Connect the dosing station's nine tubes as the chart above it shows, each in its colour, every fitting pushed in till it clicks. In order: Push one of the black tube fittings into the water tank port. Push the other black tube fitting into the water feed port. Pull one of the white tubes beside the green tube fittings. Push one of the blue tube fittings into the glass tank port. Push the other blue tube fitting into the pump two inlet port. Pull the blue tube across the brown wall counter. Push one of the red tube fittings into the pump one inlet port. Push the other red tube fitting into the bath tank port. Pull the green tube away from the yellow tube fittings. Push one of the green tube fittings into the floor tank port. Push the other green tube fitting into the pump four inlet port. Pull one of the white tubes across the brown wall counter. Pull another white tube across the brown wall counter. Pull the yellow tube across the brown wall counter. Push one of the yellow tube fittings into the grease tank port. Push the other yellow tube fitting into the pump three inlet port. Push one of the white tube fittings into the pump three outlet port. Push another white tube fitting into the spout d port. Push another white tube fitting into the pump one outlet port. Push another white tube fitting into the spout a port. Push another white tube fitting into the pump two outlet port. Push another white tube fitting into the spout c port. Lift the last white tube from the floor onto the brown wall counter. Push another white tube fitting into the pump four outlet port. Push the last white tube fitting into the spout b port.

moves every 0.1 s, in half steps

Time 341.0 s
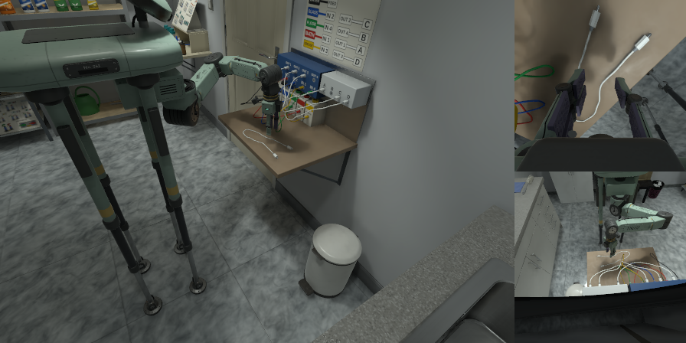C539 R520650509508599507456510411044e452601571

R578520480503564494500e557522487
R574522492502558493500e540522489
R558520499502544493500e526526495
R541514502500532494500e516518496
R521506502500518497500e507510499
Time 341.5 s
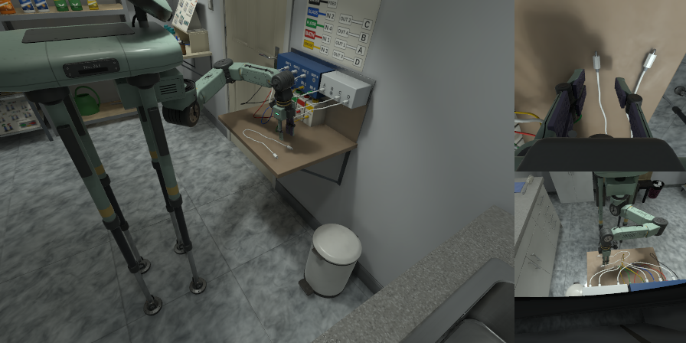C539 R536654507514599504424513436044e463606568

R507502502
hold
hold
R503514503500496500480
R506526503500492500500
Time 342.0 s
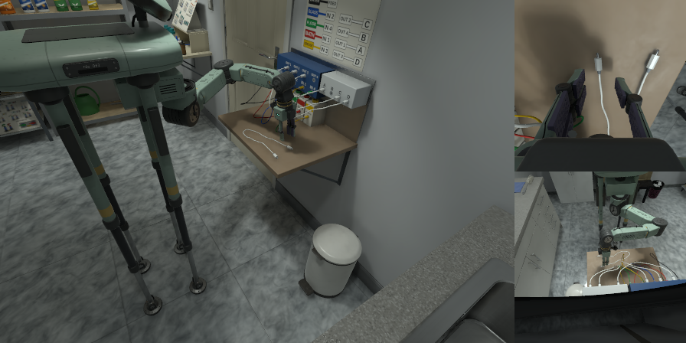C539 R536656508514599504424513436043e463607568

R508536503500488500500
R508536503500490500500
R507540504500494500500
R506540503
R504538501e499512501
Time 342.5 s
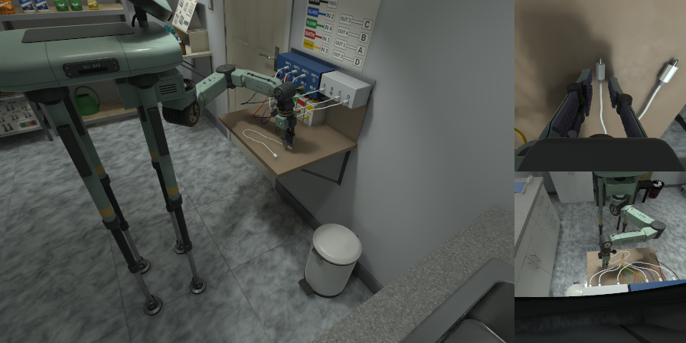C539 R538666508514599504428513431024e465612568

R506532500
R504520501
hold
hold
R500506500501500499476
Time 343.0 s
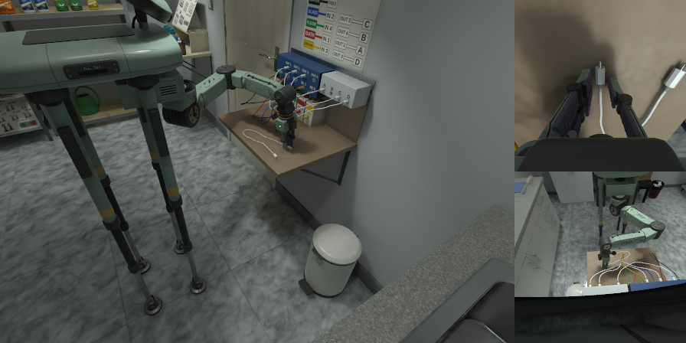C539 R538669508514599505428513432024e465613568

hold
hold
hold
R501502501
hold
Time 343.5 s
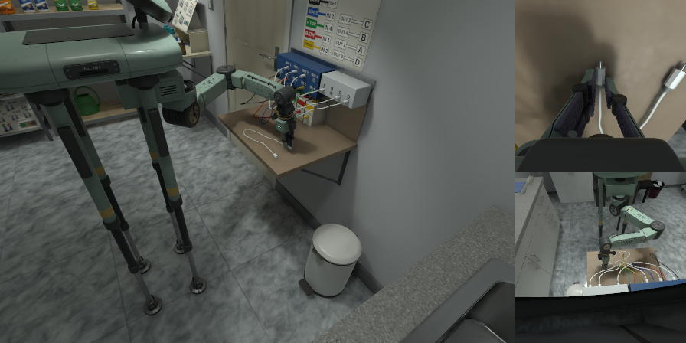C539 R538669508514599505428514432013e465613568

hold
hold
R494486497
R487464493
R480436488
R476416487499498501500
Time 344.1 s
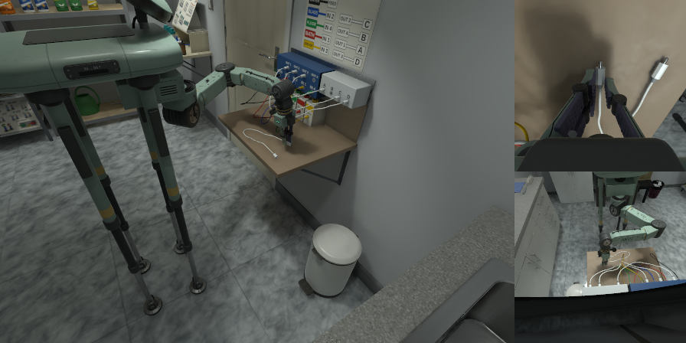C539 R536662507515599505428514432012e464610568

R475404494499490501500e493448496
R476402501499480501500e487440496
R477400508497468503500e487440493
R479400515496458504500e485440490
R479398521496450504500e480436488
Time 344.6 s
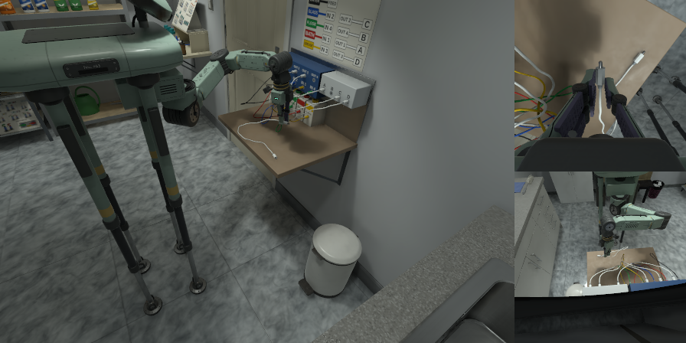C539 R530634508512599506448511415012e460596567

R480398522496450504500e479438487
R486398528496450504500e480440486
R495406538496452504500e482446484
R513422557496450501500e486456486
R532442573496450501500e493468487
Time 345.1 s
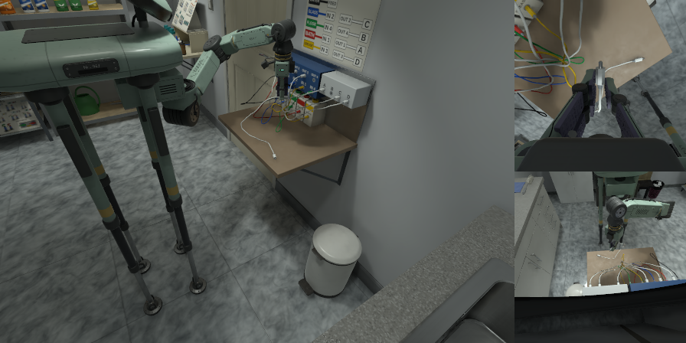C539 R529610519507600506491506401012e455582563

R547460583496452501500e504476487
R553472586497452500500e511484486
R555480588497452500500e517488486
R557484587496452499500e524490485
R558494588497450497500
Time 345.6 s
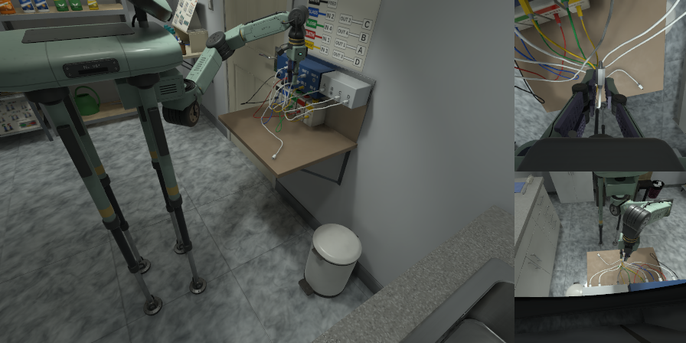C539 R543604541503600503534501406012e459577560

R560504587499452496500
R561518577500468497500
R563528567501482499500
R552530547e541514485
R536524532e527508488
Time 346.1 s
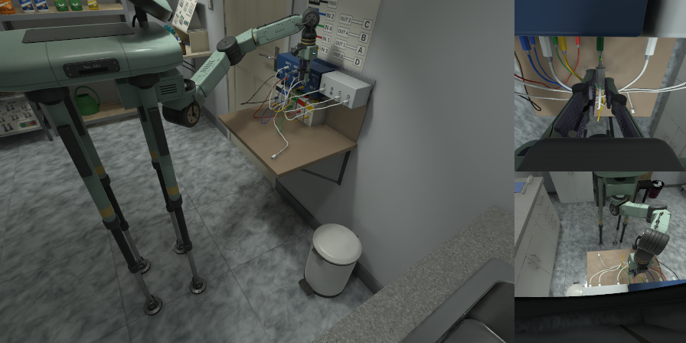C539 R557608558503600502553500415012e471580556

R518512516
R508506506
hold
R500502500500500500500
hold
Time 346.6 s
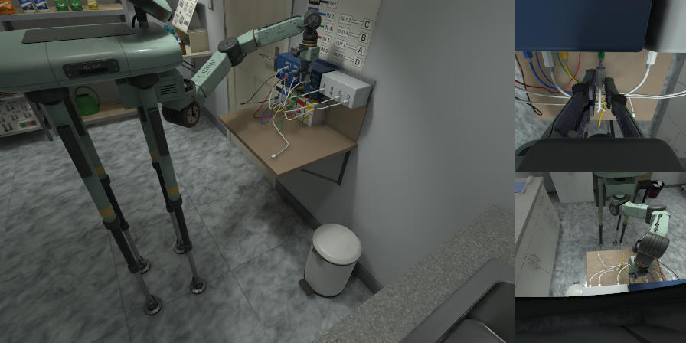C539 R559609559504600503553500415012e472581555

R500500500
hold
R503500500
R510500504500498500500
R517502509
R517502509
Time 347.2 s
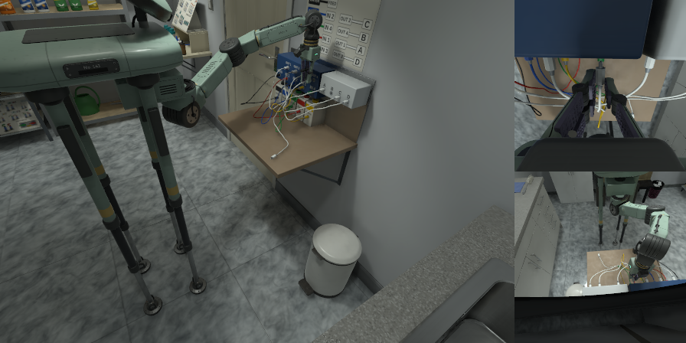C539 R561609560504600503554500416012e474581554

R515502507
R514500509
R514500509
R515500510
R515500510
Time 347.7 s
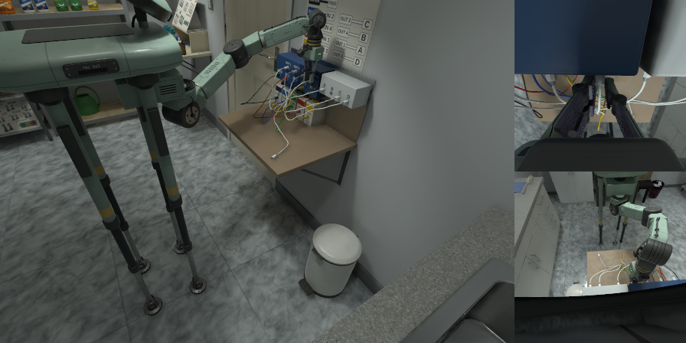C539 R564610562503600502553500415012e479582551

R514500509
hold
hold
R503500503
R497500500
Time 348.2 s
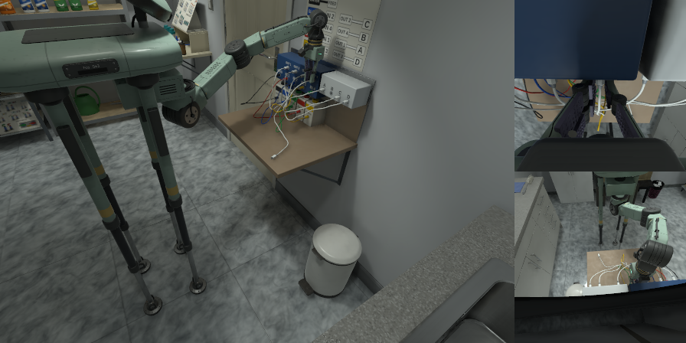C539 R564610562503600502553500415012e480582550

hold
hold
hold
R500500500500500500514
R500500500500500500511
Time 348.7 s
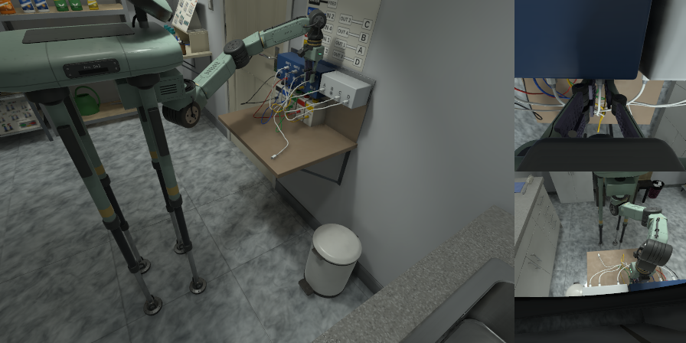C539 R564610562504600503553500415014e478582551

hold
hold
hold
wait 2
R494482497
R489464491500500500524
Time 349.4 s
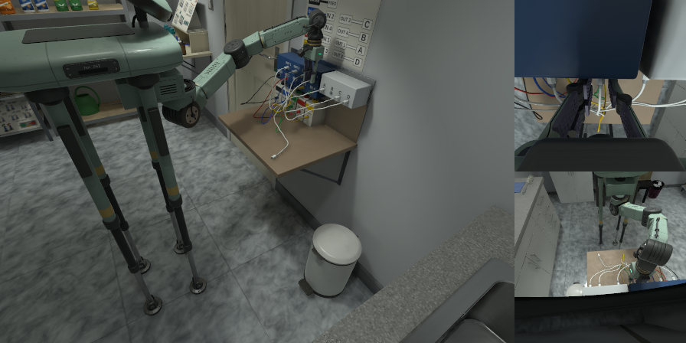C539 R564609562504600503553500415024e478582551

R482458476500508500500e487474496
R479468462500518500500
R478482449500536500500
R480494442500552500500
R480502436499560501500e480502514
